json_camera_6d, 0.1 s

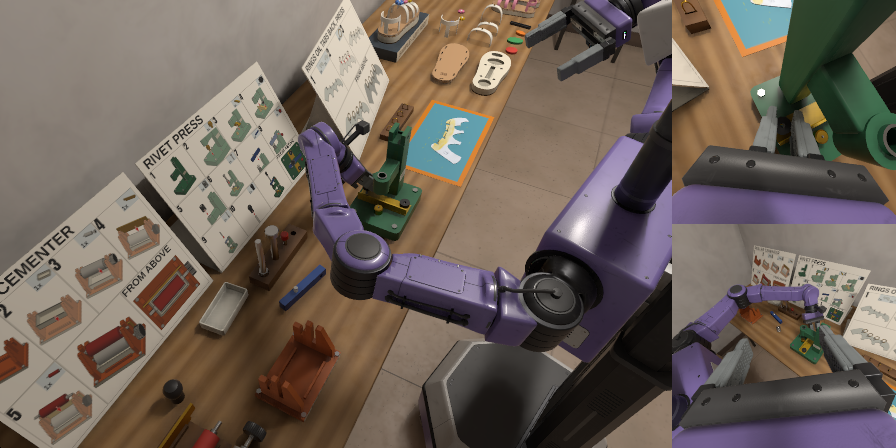R 376 -301 857, -86 48 19, -30 -76 58, 94. L 82 -105 1181, 56 30 77, 46 66 -59, 22. Base. Camera 1649, 0 -66 -75
{"right": {"position": [0.376, -0.301, 0.857], "rotation": [-0.420, -0.439, -0.794, -0.302, -0.757, 0.579], "gripper": 0.094}, "left": {"position": [0.082, -0.105, 1.181], "rotation": [0.689, -0.685, -0.236, 0.458, 0.665, -0.591], "gripper": 0.022}, "base": [0.000, 0.000, 0.000]}

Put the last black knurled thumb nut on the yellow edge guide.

{"right": {"position": [0.376, -0.300, 0.857], "rotation": [-0.420, -0.440, -0.794, -0.302, -0.757, 0.579], "gripper": 0.094}, "left": {"position": [0.080, -0.103, 1.182], "rotation": [0.689, -0.685, -0.236, 0.458, 0.664, -0.591], "gripper": 0.013}, "base": [0.000, 0.000, 0.000]}
